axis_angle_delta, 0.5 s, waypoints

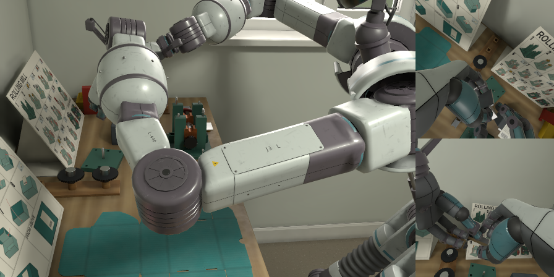R 769 -50 277, 32 38 -87, 94 -3 34, 31, tips 21 33 153, 34 84 155, 9 84 155. L 773 -7 267, 20 -80 -57, -26 -60 76, 34, tips 21 -32 152, 33 -86 154, 9 -86 154. Base. Camera 295 1070 758, 16 -87 -47, -98 -21 5

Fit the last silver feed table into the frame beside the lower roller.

right position: 0.1 0.2 -0.4; rotation: 0.67 -0.67 0.31 0.2; gripper: 2.9; thumb: 0.0 0.1 0.0; index: 0.0 -0.4 -0.1; middle: 0.0 -0.1 -0.1
left position: 0.0 0.0 0.1; gripper: 1.9; thumb: 0.0 -1.1 -0.2; index: -0.1 0.9 -0.2; middle: -0.1 1.0 -0.4
base: 0.0 0.0 0.0
